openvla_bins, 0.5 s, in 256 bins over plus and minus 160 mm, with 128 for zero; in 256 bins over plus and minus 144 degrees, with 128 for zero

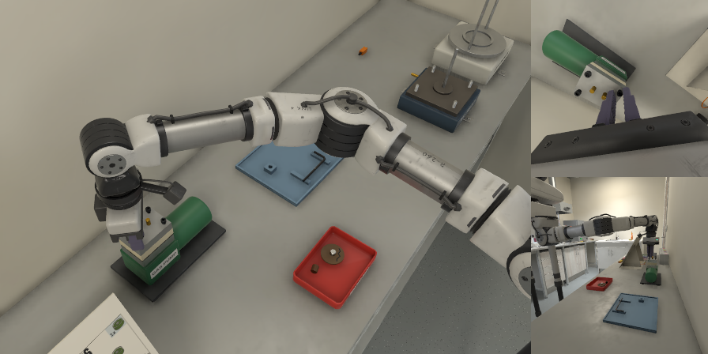R -222 106 855, -1 65 76, 16 75 -64, 14. Base. Camera 866, 3 -66 -75

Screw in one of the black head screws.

128 128 129 128 128 128 1 128 128 128
